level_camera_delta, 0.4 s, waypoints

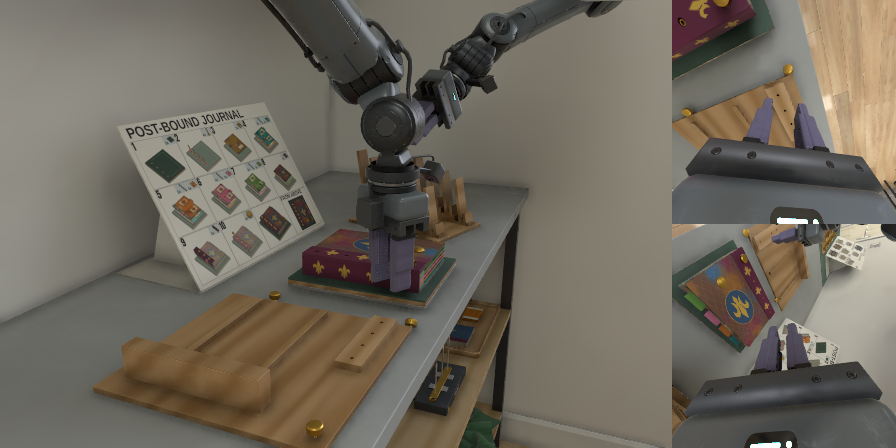R 129 160 1057, -59 54 -59, -36 -84 -41, 13. L 72 311 767, 0 100 0, 55 0 -84, 32. Base. Camera 1220, 0 29 96, 100 1 0

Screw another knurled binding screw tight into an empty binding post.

R500500500500500500500 L497510491500495500500 B500500500
